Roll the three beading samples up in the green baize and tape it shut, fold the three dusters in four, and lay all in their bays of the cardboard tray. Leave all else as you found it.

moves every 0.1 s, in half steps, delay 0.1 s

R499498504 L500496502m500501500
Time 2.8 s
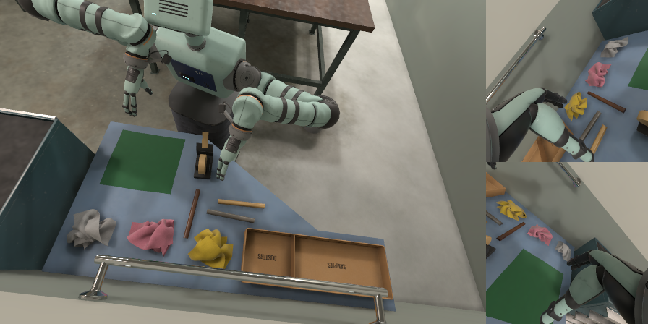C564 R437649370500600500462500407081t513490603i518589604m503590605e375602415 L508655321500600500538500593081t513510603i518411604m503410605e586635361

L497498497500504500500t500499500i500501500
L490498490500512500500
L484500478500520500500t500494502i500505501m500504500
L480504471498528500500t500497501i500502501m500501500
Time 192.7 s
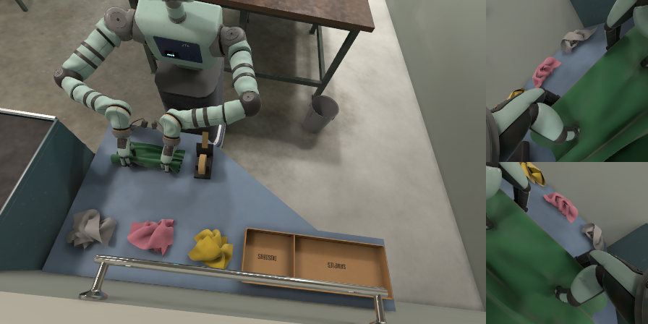C564 R413716350507600499488500401021t513526602i518559604m504561604e351678417 L449716346493600500512501599020t513475603i517444604m504441605e527655383

Rt500507499i500494499m500496500 Lt500491498i500507499m500505499
Rt500508498i500494499m500496500 Lm500505499
R502498502i500493499 Lt501490497i500507498m500505499
Rt501509498m500496499 Lt501489497i500508498
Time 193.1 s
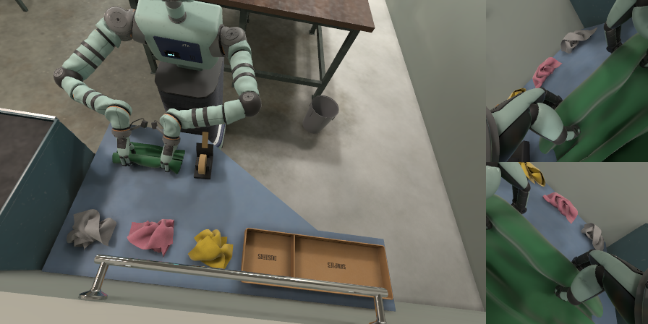C564 R413716350507600499488500401019t513527603i518558605m504559605e351678417 L449715346493600500512501599019t513476604i518445605m503444605e527655383

Ri500493499m500496499 L500500502502500500500
Rt501510497i499492498m500496499
Rt501511497m500495499 Lt501488497m500503500
hold
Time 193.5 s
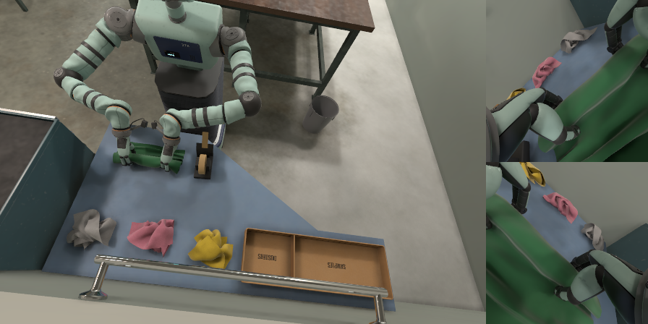C564 R413716350507600499488500401019t513526604i518557605m504558605e351678417 L449715346493600501512500599018t513476604i518446605m503446604e527655383

Li499508498
Lt501487497m500504499
Rt501512496i500493499
R500498502
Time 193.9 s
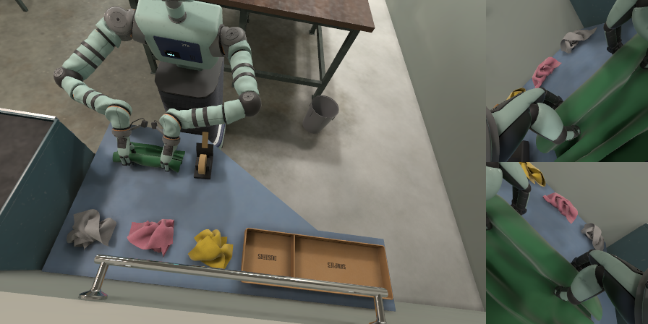C564 R413716350507600499488500401018t513525604i517556604m504556605e351678417 L449716346493600501512500599017t512476604i517447605m503446605e527655383

Rm500496499 Lt502486496i500508498m500505499
L502498502
Ri500492498
hold
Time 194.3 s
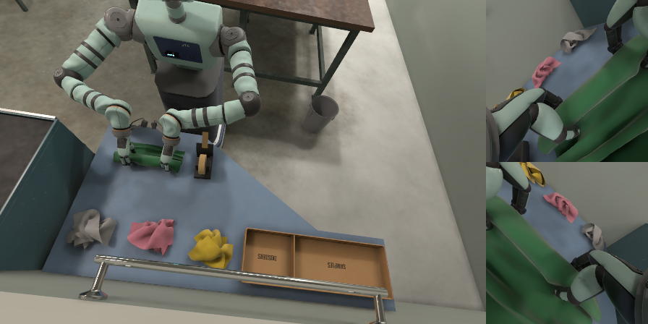C564 R413716350507600499488500401018t513525604i517556605m504556605e351678417 L449716346493600501512500599016t513476604i517448605m503447605e527655383

hold
R500486498496500501500 L500486498496500499500
R500470492489500502500 L500472492490500500500
R499448479483500502500 L499448479483500502500
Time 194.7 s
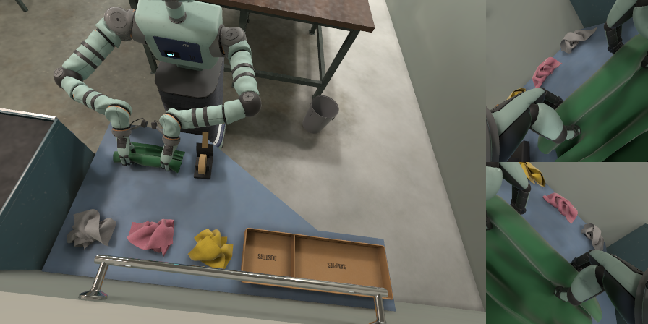C564 R413715350507600498488499401018t513525604i517555605m504556605e351677417 L449715346493600500512501599016t513476604i517447605m503447605e527655383

R498430465479500501500 L496430464479500503500
R494426452475500503500 L494426452475500503500
R494430443473500502500 L494430443473500502500
R494442443475500503500 L494444443475500503500
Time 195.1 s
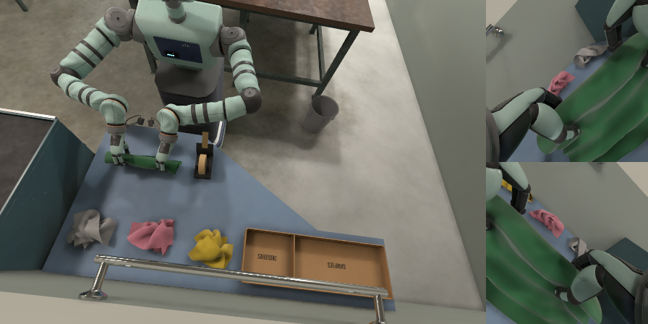C564 R412702341505598483488483402018t513525604i517555605m504556605e351673415 L448702337491598484512517598016t513476604i518447605m503447605e527650383

R495456448477500503500 L495456450477500503500e488494497
R499480479481500502500 L499478479483500502500e496500499
R502502517489500502500t501513497 L502502517489500502500t501486496i500508498m501505498e506510501
R505516544m500498499 L505516544m501503499e512514503
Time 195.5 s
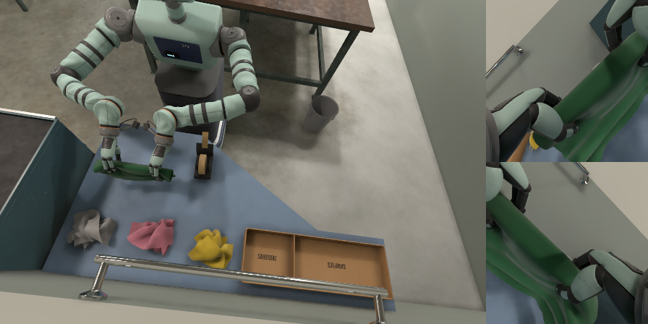C564 R411693331503594467489467406007t513532602i517551604m504553604e353672413 L447693326490594469511532594005t514468602i517452604m503450604e526649383

R506524557 L506524557e512518503
R507528559t500507498i500496499m500498500 L507528559t500494498i500504498e510520502
R509532559i500495499 L507530559t500493498i500505499e510520502
R508532557 L508532557e508522502
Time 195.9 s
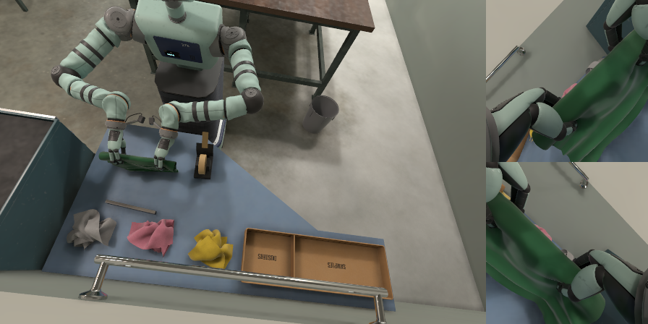C564 R412698342503593465489465407006t513533603i517551604m504552603e350676418 L448698337489594467511535593002t514467602i518453604m504452604e529652384

R508534557t501507498m500498500 L508536557m500501500e504526501
R506536555 L506536555t501493498i499506498m500502500e502528502
R505536550t501508498i500496499 L505536550e500530502
R506532544t501508497m500497499 L505532544t501492498e500526502
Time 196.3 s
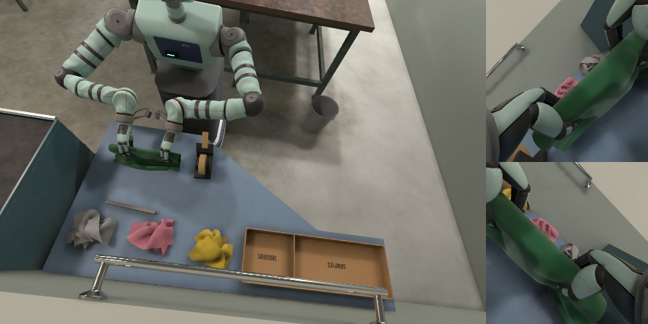C564 R413706354503593465489465407004t513533603i518550604m504551604e347682423 L450706349489594467511535593002t513467602i518453604m504453604e530657384

R506528536i500495499 L504528536
R503520525t501508497 L503518525m500502499
R502512517 L502510517i500507498
R502504509 L502504509
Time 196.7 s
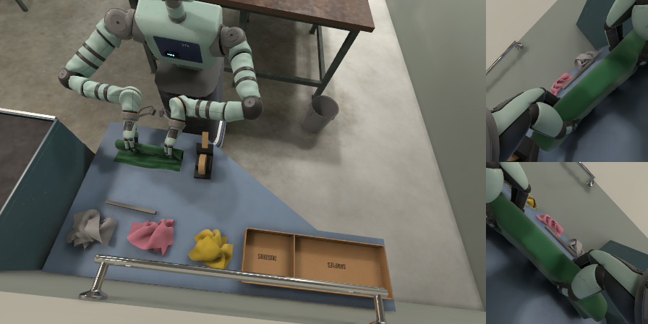C564 R414713362503594465489465407004t513534603i518550604m504550604e346687427 L450713357489594467511535593001t513467603i517453604m504453604e530662385

L501500504
Lt501491497
Ri499495498
hold
R499496494 L499496494
